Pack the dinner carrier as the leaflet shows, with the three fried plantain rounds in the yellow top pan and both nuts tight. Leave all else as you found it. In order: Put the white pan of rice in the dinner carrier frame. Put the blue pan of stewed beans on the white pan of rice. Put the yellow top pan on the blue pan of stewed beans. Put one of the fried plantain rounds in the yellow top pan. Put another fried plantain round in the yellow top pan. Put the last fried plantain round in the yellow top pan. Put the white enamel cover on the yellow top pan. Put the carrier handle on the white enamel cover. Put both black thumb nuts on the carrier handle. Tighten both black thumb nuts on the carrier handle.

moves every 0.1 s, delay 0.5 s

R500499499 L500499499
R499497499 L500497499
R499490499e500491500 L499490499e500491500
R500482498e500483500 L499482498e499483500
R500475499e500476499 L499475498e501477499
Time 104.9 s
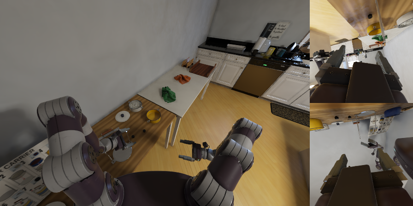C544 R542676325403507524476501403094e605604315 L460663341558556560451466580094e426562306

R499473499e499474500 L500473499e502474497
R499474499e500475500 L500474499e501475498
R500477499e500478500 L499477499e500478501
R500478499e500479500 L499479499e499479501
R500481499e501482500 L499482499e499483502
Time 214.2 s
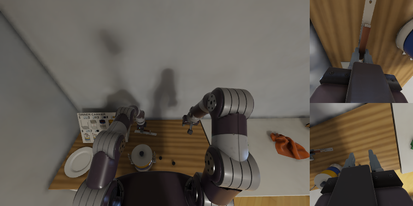C544 R560662363504595531599500487044e552551304 L470708380500600501483501401017e464602334

L484458496499494500500
L488469497500496500500
L492479498
L496489499499499500500
L498495499499499500500
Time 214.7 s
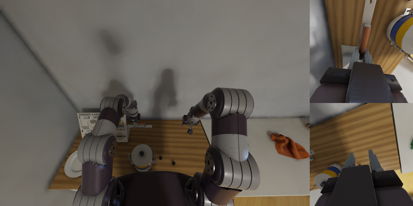C544 R560662363504595531599500487044e552551304 L460680379500600501499501400017e457578327

hold
L500499499
hold
hold
hold
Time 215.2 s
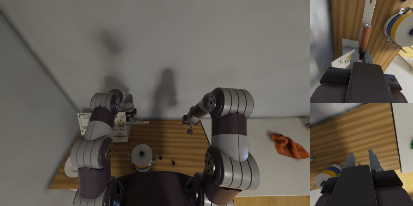C544 R560662363504595531599500487044e552551304 L455668378500600500504500400017e454569322

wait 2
B496499500
L501499498 B486496500
B471491500
L502496494 B457487499
B449485499
B446485500
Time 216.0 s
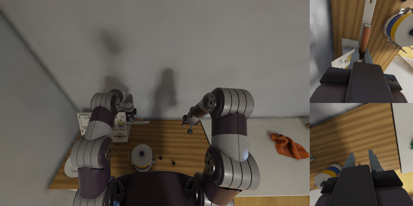C544 R560662363504595531599500487044e552551304 L455669378500600500505500400017e454569322

B450486500
B458488499
B470491499
B485496500
hold
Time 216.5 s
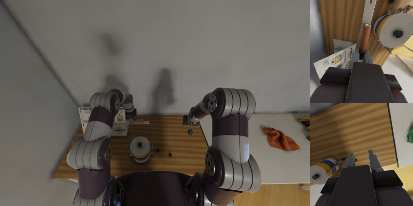C544 R560661362504595532599500487044e551550306 L455668377500600500505500400017e453568324

hold
hold
hold
hold
hold
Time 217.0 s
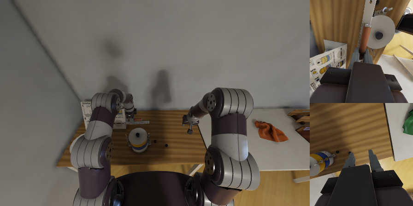C543 R560662364504595532599500487044e552551306 L455668379500600500505500400017e453570325

hold
hold
hold
hold
hold
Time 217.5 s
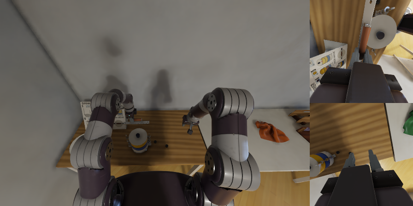C544 R560662363504595531599500487044e552551304 L455668378500600500505500400017e454569322

hold
hold
L501501493
L502503486
L503505479500499500500
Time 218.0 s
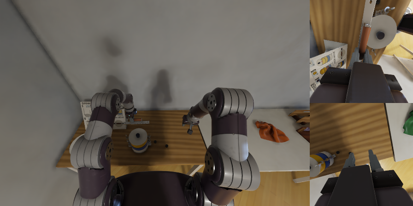C544 R560662363504595531599500487044e552551304 L455669378500600500505500400017e454569322

L504506475
L505508472
L505508473500499500500
L504507474
L504506476
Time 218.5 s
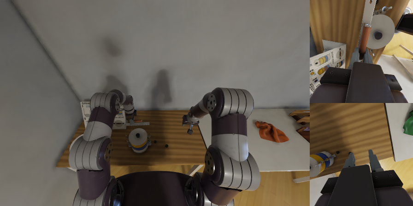C544 R560662363504595531599500487044e552551304 L456670374500600500505500400017e454568321

L503507483
L501507491
L500507495
L500506498
L500505499
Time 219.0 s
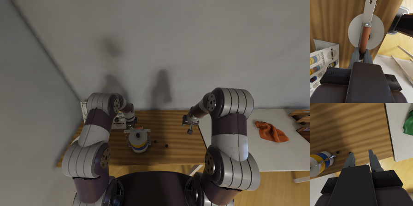C544 R560662363504595531599500487044e552551304 L458674361500600500507500400017e456564316

L500504499
L500505499
hold
hold
L501503500
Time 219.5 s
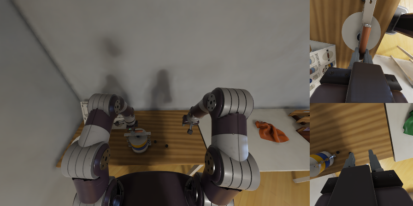C544 R560662363504595531599500487044e552551304 L459678357500600500507500400017e456565316

L501501501
hold
L500501501
L499500499
hold
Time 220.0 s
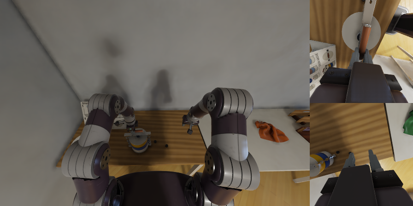C543 R560662363504595531599500487044e552551305 L459678358500600500507500400017e456565317

L498498498
L498499497
L499499497
L500499496
L501499496499500500500
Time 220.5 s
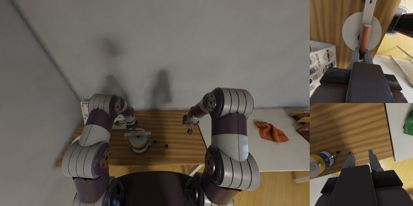C544 R560662363504595531599500487044e552551304 L459679358500600500507500400017e456566316

hold
L502499496
L503499497
hold
L502499498
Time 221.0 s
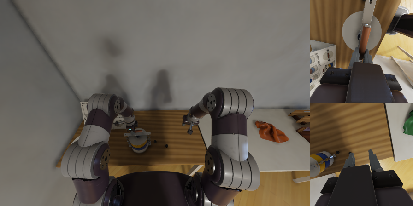C544 R560662363504595531599500487044e552551304 L458679357500600501507501400017e456565315

L502499499
hold
L501499499
L500499498
L500500498
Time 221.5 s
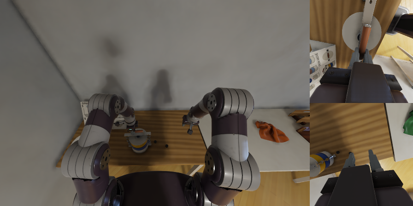C544 R560662363504595531599500487044e553551304 L459679357500600500507501400017e457565315

L500501498
L500501498
hold
hold
L500503498
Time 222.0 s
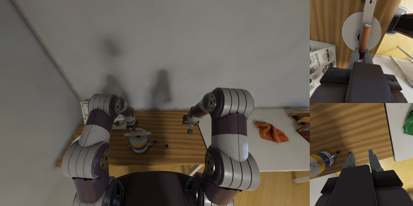C544 R560662363504595531599500487044e552551304 L459679357500600500507500400017e456566316

L500506498
L500507498
L500506498
hold
hold
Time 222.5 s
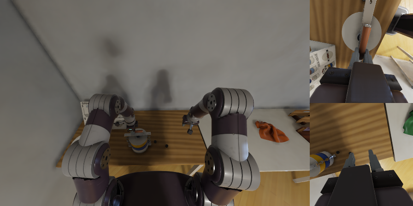C544 R560662363504595531599500487044e552551304 L459679357500600500507500400017e456566316

L500502498500500500519
hold
hold
hold
hold
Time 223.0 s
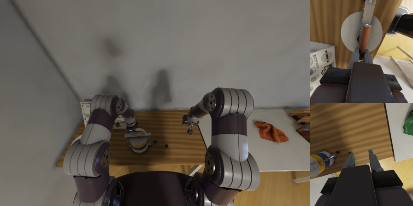C544 R560662363504595531599500487044e552551304 L459682358500600500507500400017e456568318

hold
R504492498500501500500 L500485499
R510486497500503500500 L502471500
R522487494500507500500 L509465501501498500500
R533492491500510500500 L519468502503494500504
R540499491500511500500 L533482506506484498500
R539505492500511500500 L545498510507474496503
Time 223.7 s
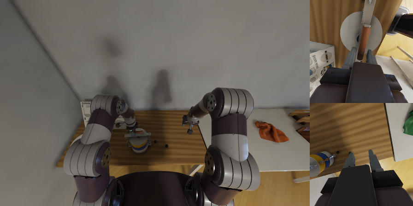C544 R560662363504595531599500487044e552551304 L459683357500600500507500400036e456568318

R528511494500508500500 L552510511505466496500
R515513496500505499500 L555516510501462495500
R506509498500502499500 L553519508497462497500
L548522505493464499500
L537532503493474500500
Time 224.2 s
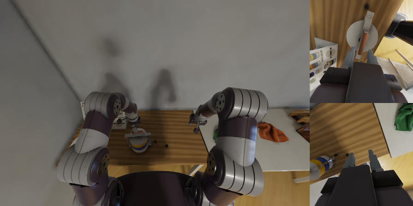C543 R573657360508595531597500474044e558549301 L467669359501600505519505402040e460559311

L526541501495485500500
L513546500
L503547499
L499547499500500499500
L499545499
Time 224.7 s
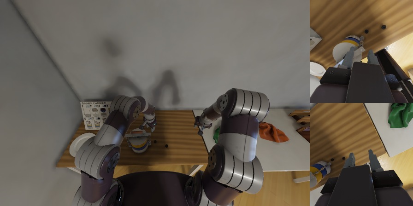C544 R581662359510595530594500467044e561551302 L495677364501600505575503434043e476570316

L499545499
L499545499
L498539498
L498531498
L498518499
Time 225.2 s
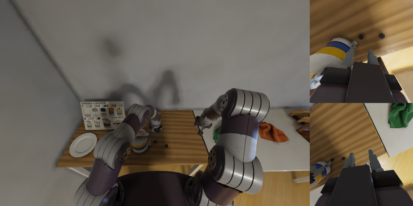C544 R581662359510595530594500467044e561551302 L502701365500600499583500445043e483590325

L499506499501500500500
hold
hold
hold
hold
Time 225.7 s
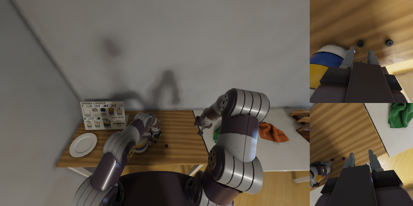C544 R581662359510595530594500467044e561551302 L502722365500600499583499445043e484609328

hold
hold
hold
L498499499
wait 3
L498508500
L497517500
